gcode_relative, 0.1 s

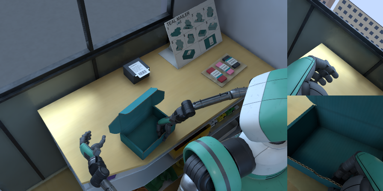R 383 151 26, -42 31 -85, 85 47 -25, 0, tips 14 39 124, 19 51 123, 4 52 124, -12 50 119, -27 51 108. L 458 453 159, 70 -64 -32, -66 -75 5, 54, tips 15 -12 124, 21 -81 126, 4 -81 125, -13 -82 122, -27 -84 110. Base. Camera -179 516 1205, 56 -26 -78, -43 -90 0

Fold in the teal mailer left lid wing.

T2 G91 G1 X0.5 Y1.0 Z-0.1 A0.2 B-0.6 C0.0 S54.7
